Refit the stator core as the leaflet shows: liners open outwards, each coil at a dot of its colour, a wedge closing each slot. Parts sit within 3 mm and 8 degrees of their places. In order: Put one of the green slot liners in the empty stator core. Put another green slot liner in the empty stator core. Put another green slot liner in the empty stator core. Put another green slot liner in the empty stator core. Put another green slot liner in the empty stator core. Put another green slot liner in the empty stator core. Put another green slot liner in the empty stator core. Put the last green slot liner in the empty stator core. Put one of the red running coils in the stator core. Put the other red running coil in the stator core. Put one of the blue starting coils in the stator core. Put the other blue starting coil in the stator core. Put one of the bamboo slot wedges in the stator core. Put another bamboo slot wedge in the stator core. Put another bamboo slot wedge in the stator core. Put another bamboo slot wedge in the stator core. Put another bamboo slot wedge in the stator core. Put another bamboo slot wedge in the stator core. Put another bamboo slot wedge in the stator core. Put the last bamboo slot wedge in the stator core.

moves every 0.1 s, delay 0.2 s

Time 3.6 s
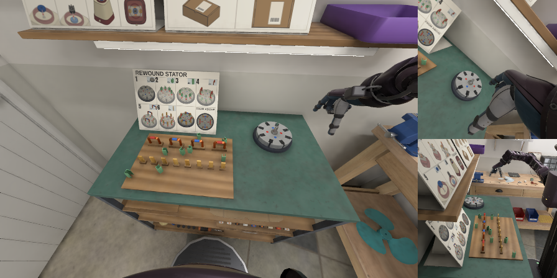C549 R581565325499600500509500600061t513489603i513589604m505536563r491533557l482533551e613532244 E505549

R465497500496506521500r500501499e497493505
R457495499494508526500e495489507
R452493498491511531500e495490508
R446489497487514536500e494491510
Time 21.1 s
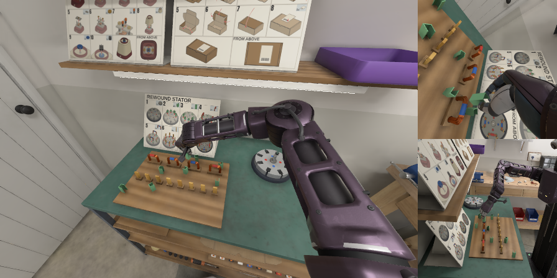C540 R479610360524594524419505559005t512526604i513552605m505537556r492534550l482534545e546543313 E493539

R555498508498500497500e539497488
R556498508497500497500e537499487
R555497508497500497500e534499486
R555497508498500497500e532499485
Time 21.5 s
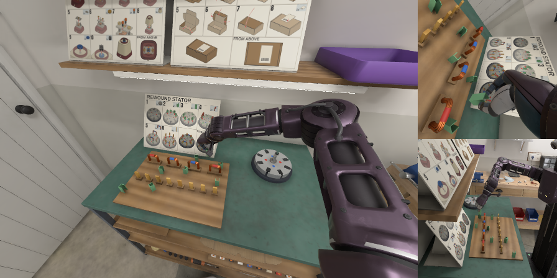C540 R502609363527594522420510559005t512526604i513552605m505537556r492534550l482534545e563541309 E493539

R555498508498500497500
R556497508498500496500
R555497508498500496500
R555497508498500497500
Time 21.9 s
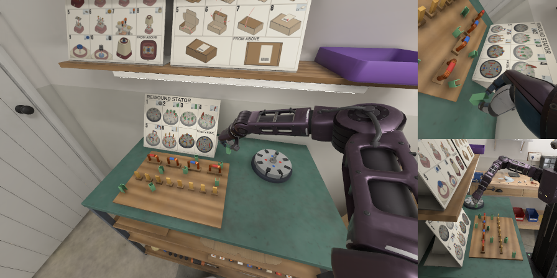C540 R525608367531593519420515558005t512526604i513552605m505537556r492534550l482534545e576541303 E493539

R555498508498500497500e519505487
R555498508498499497500
R555497508498499496500
R555498507498500496500
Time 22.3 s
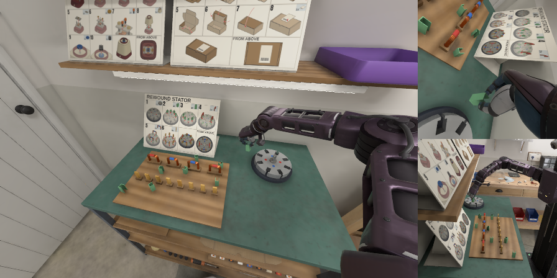C540 R548608370534593516421520557005t512526604i513552605m505537556r492534550l482534545e586544297 E493539

R555498508498500497500
R552503507499500497500
R544513506499500497500e499511502
R531520504
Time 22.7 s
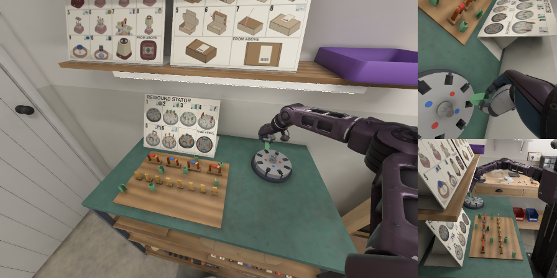C540 R571607374538592513421525556005t512526604i513552605m505537556r492534550l482534545e590548294 E493539

R515522502
R503516500
hold
R498501499
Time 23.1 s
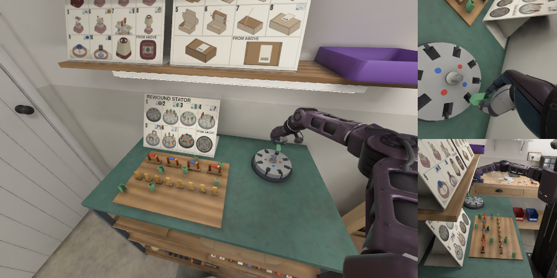C540 R585614376540591512422527556005t512526604i513552605m505537556r492534550l482534545e590552295 E493539

hold
hold
hold
hold
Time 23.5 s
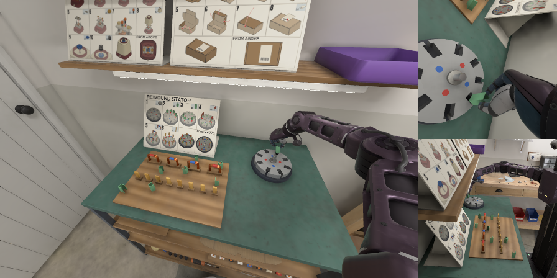C540 R585616376540591512422527556005t512526604i513552605m505537556r492534550l482534545e589553295 E493539

hold
hold
R499498499
hold
Rt501506498i500496499r500501499
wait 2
R499503499500502499500
R499507500499503499500
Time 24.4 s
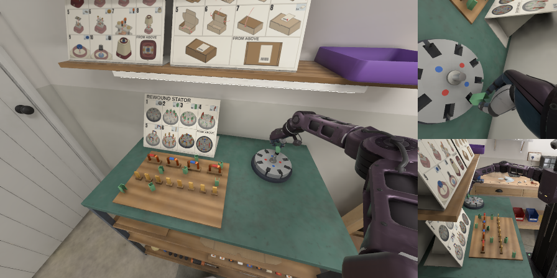C540 R585616376540591512422527556005t513527604i513552605m505537556r492535550l482534545e589553295 E493539

R499508500499502499500
R499506500
R497503500
R495501501501500500500
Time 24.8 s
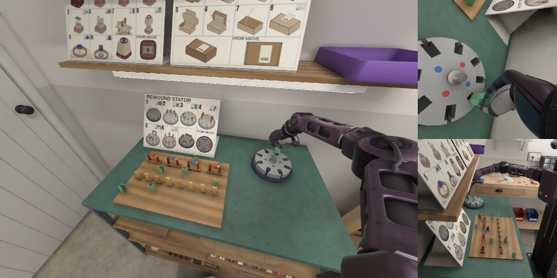C540 R585618376542590510424529558005t513527604i513552605m505537556r492535549l482534545e588554296 E493539

R497499500503500503500
R501499497505500507500
R503500496507500509500
R504502495507500509500
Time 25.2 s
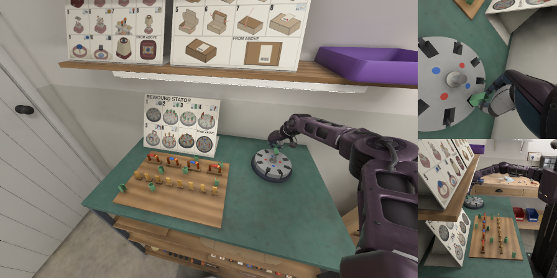C540 R584619377540591512423527558005t512527604i513552605m505537556r492535549l482534545e588555296 E493539

R503505495506500509500
R503506495506500508500
R502507496506500507500
R501508495505500506500
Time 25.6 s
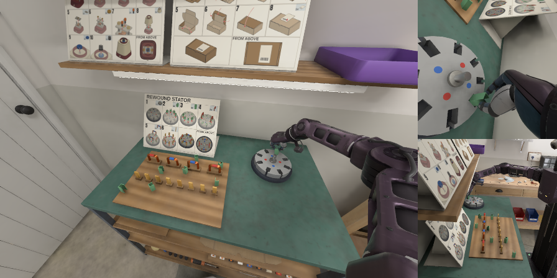C540 R585621376529594520421512560005t512527604i513552605m505537556r492535549l482534545e594558291 E493539

R500508496
R500507498
R499504499
hold
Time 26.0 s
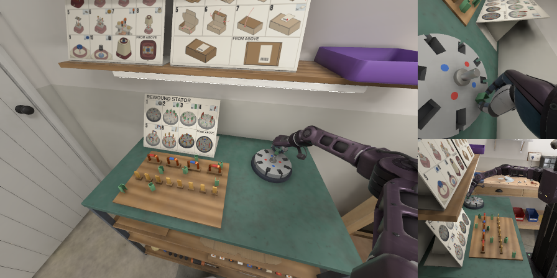C540 R586624375521594526420501560005t513527604i513552605m505537556r492535549l482534545e597562288 E493539

hold
hold
Rt500503500i500497500
Rt500499500i500499500
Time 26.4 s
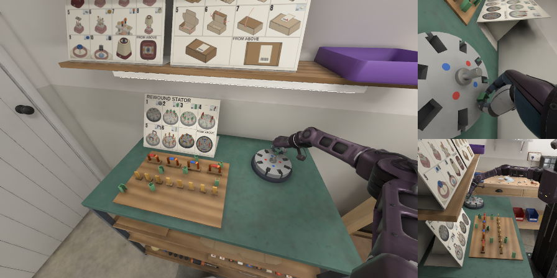C540 R586625375521594526420501560005t513527604i513552605m505537556r492535549l482534545e597562288 E493539

Rt500498500i500502500
Rt500497500i500504500
hold
hold
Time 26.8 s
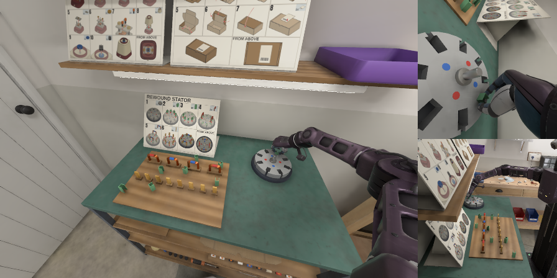C540 R586625375521594526420501560008t512524604i513552605m505536556r492535549l482534545e597562288 E493539

Ri500504500
hold
R498497499
R499489499i499504501
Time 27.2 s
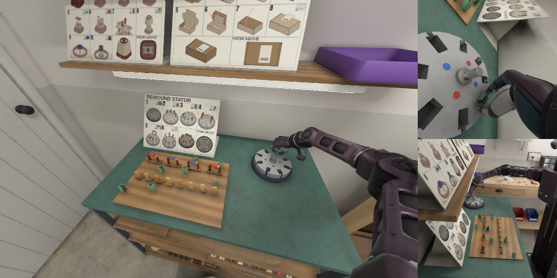C540 R586625375521594526420501560010t512523604i513554604m505536556r492535549l482534545e597562288 E493539

R495478499500502500500m500500501r500500501l500500501
R488467497499504501500t500499500i500500501m500501503r500498503l500499503e505479496
R474468494498508502500i500499500
R457479491497514502500m500501503r500498503l500500503
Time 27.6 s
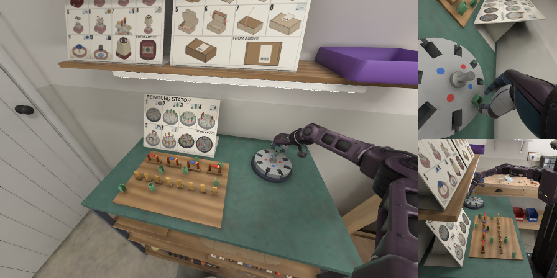C540 R585619374521594526421501562012t512523604i512558605m505536557r492535550l482534546e597560287 E493539

R446491490497518503500m500500502r500500502
R442496489497520504500t500499500m500500502r500500502
R443499489497520504500
R442500489498520504500m500500502r500500501l500500501
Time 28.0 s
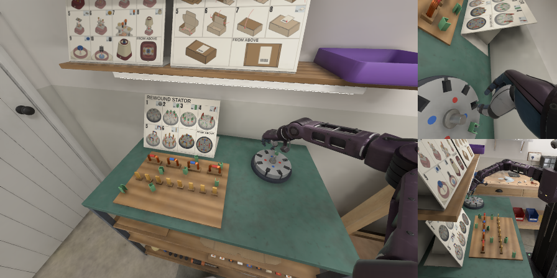C540 R568613371522596518435501576013t512522604i513557605m505537560r492533554l482533549e597551287 E493539

R443500489498520505500r500501501
R443500489498521505500
R443499489498521505500
R442500488499520505500e466499524
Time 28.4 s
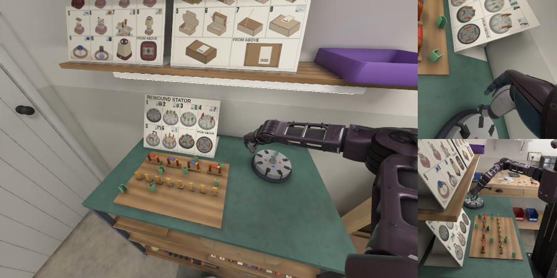C540 R544613366520598508458501591013t512521604i513557605m505537562r492534555l482533550e590548294 E493539

R442500488499520505500e459497525
R443500488500520505500e454496524
R443499488500520505500e453497521
R443500488500520505500e446495519
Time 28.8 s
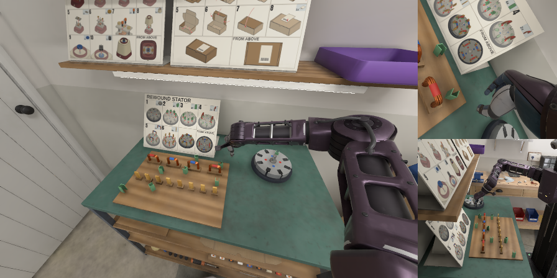C540 R521612362515599501486501599013t512521604i513557605m505537562r492534555l482533550e576547304 E493539

R443500488500520505500e439488515
R443500488501520505500e434481509
R444500488501519505500e432482503
R444500488502519504500e434493499
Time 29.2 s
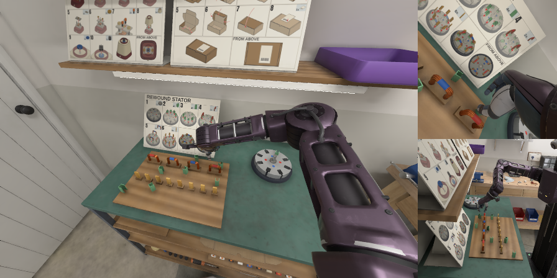C540 R498613357508600498514501599013t512521604i513557605m505537562r492534555l482533550e554544312 E493539

R450503489502518504500e443502496
R461507490502514503500e456510496
R475508493501508502500e472511497
R488504497e488505498
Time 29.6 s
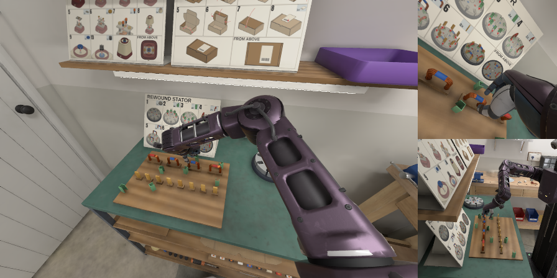C540 R477614353501600499539500592013t512521604i513557605m505537562r492534555l482533550e528541312 E493539

R497501499500501501500
hold
hold
hold
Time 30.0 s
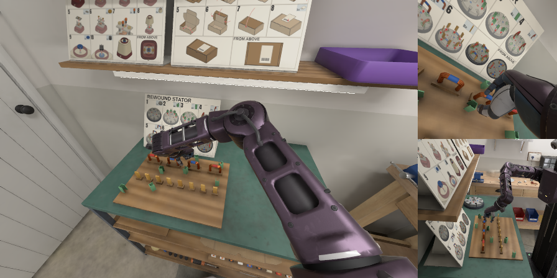C540 R472616352500600500544500590013t512521604i513557605m505537562r492534555l482533550e521543311 E493539

hold
hold
hold
R501500499
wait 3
R499510498500499500500
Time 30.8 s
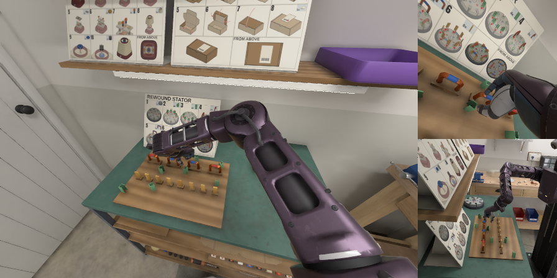C540 R472616352500600500544500590013t512521604i513557605m505537562r492534555l482533550e521543311 E493539

R500520498500498499500
R500524499501498499500e500519502
R500522499e502521502
R500517499e501519502
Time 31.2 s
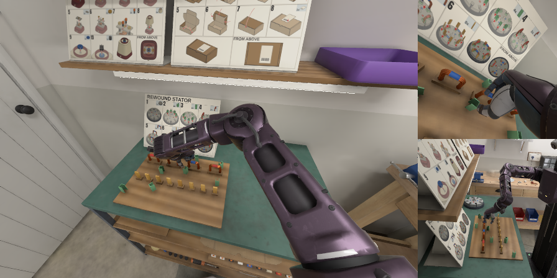C540 R472620352500600499543501590013t512521604i513557605m505537562r492534555l482533550e521546312 E493539

R499512499
R500507499i500502500
hold
Ri500504500
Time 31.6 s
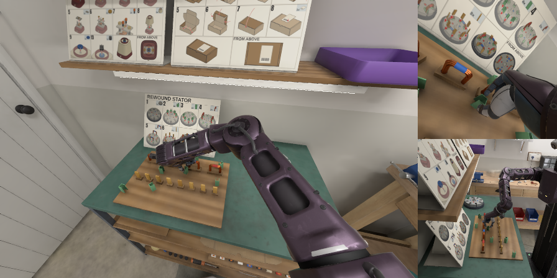C540 R472627352501600500542499591012t512521604i513555605m505537562r492534555l482533550e521553313 E493539

Ri499505501
Ri499506501
Ri499506501
Ri499506501
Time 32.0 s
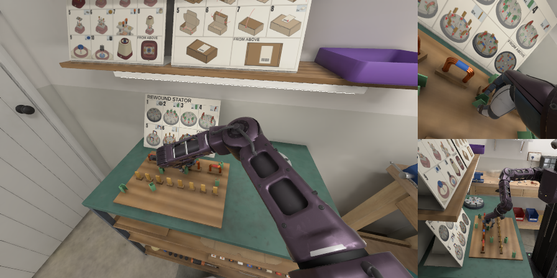C540 R472628352501600501542499591012t512521604i513554605m505537562r492534555l482533550e521554313 E493539

hold
Ri499506501
Rt500505500i500496500
Ri500495500
hold
Ri500497499
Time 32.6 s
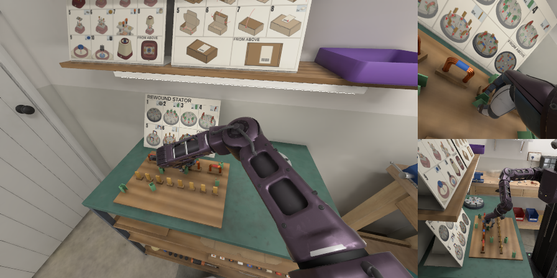C540 R472628352501600501542499591010t512523604i513554606m505537562r492534555l482533550e521554313 E493539

Rt501505499i501493498m500500499r500500498l501500498
Rm500500497
R499496499t501506499r500500497
R499489499m500500497l500500498e501489499
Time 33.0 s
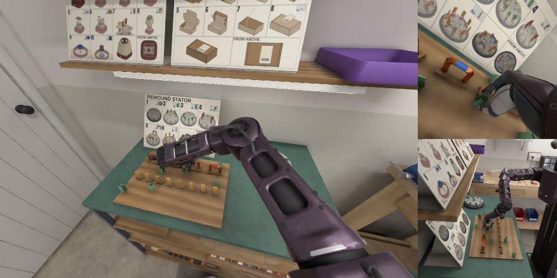C540 R473628352501600500542499591006t512525604i513551605m505537561r492534554l482533549e521554313 E493539

R499479499m500500497r500500498e500482499
R500470499r500500498l500500498e502472497
R508466501499500501500e511472499
R524467505498501501500e526475501
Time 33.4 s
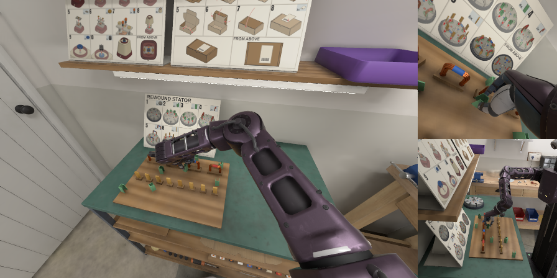C540 R472622352500600500542499591006t513525605i513551605m505537557r492534552l482533547e521550312 E493539

R539475509496503501500m500500499r499501499l500501499e538481502
R549486511496504502500e544486501
R553494511496504502500e548496501
R554496512496504502500
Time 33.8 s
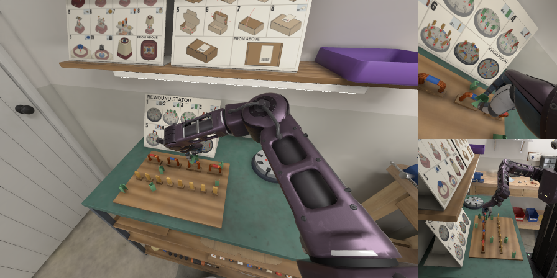C540 R483611355499600497544503590006t513525605i513551605m506537556r492534550l482534545e530539312 E493539

R553497512495504502500
R553497512495504501500
R554497512496504501500
R554497512496504502500e537500490
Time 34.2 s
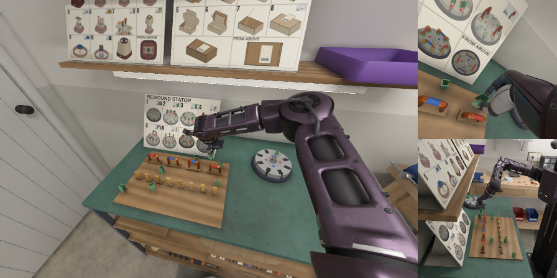C540 R505609360495599491549510587006t513525605i513551605m506537556r491535550l482534545e549538312 E493539

R554497512496504502500e534500489
R553497512496504502500e531503489
R553497512496505502500e529504488
R553497511497504502500e525506490
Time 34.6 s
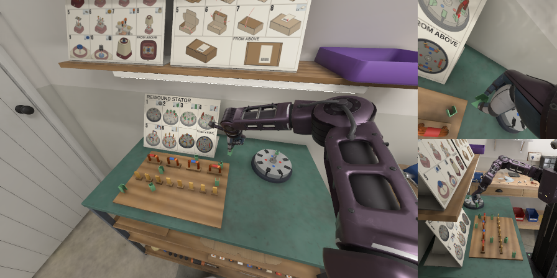C540 R528608365491599486553517583006t513525605i513551605m506537556r491535550l482534545e565539308 E493539

R553497512497504502500e522506490
R553497512497504502500e518508492
R549503511497504502500e513511495
R543512509497503502500e508514498
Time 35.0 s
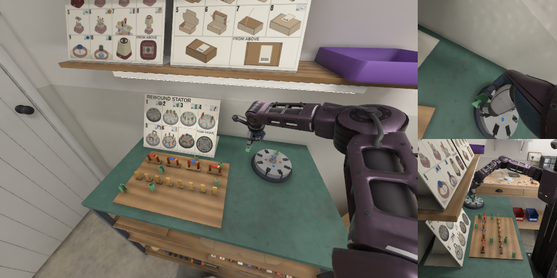C540 R550608370487597481557523579006t513525605i513551605m506537556r491535550l482534545e576541303 E493539

R530519506498502501500
R514520503
R502516500
Rt501507498
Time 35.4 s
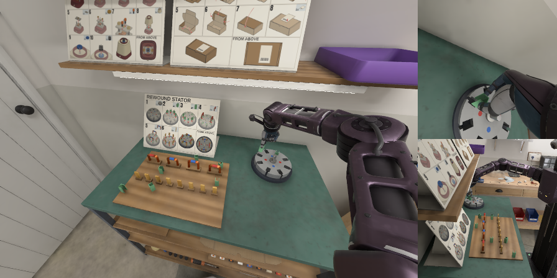C540 R565613374483596478559528576006t513525605i513551605m506537556r491535550l482534545e579546302 E493539

hold
hold
hold
hold
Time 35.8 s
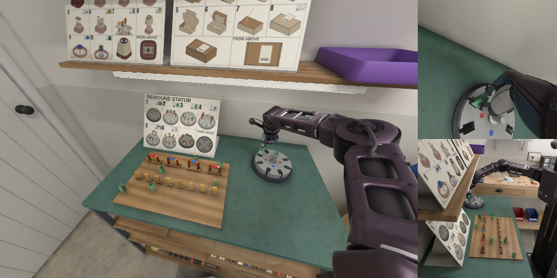C540 R565616374484596478559527576006t513526604i513551605m506537556r491535550l482534545e579549303 E493539

hold
hold
hold
R498499499
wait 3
R500504498499501501500
R501508497499501502500
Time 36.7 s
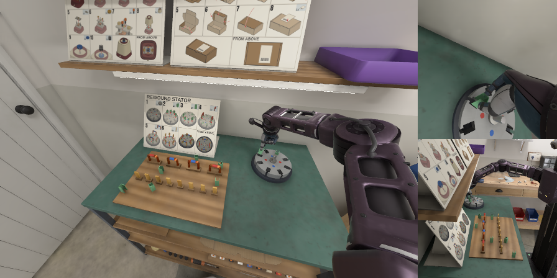C540 R565616374484596478559527576006t513526604i513551605m506537556r491535550l482534545e579549303 E493539

R501508497499501502500
R501505499
R501503501t500506498
R501501502501500499500
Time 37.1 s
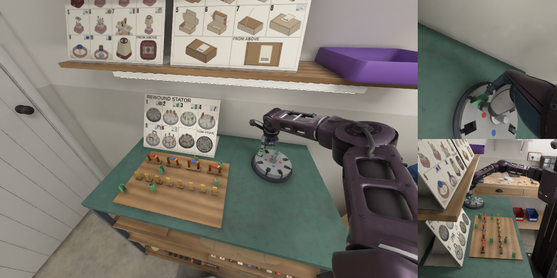C540 R566619373482596477560530575006t513526604i513551605m506537556r491535550l482534545e579550303 E493539

R500500500504500497500
R498499497507500495500
R497500495508500494500e510499493
R497502494509500493500e510502494
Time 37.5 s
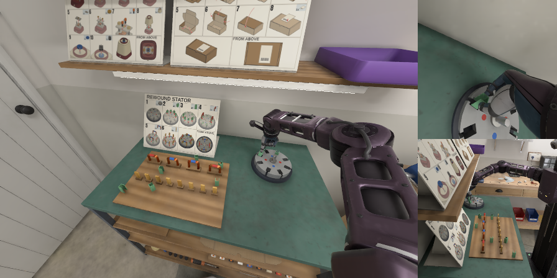C540 R566620374483596479560527575006t512526604i513551605m506537556r491535550l482534545e579551303 E493539

R497505494509500493500e508502495
R496506495508500494500e506504496
R497508495507500494500e505508497
R498509495506500495500
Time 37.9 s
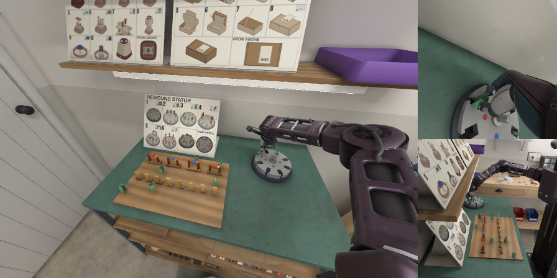C540 R565621373492599491562512577006t512526604i513551605m506537556r491535550l482534545e582551301 E493539

R499507496
R499506497
hold
R499501499
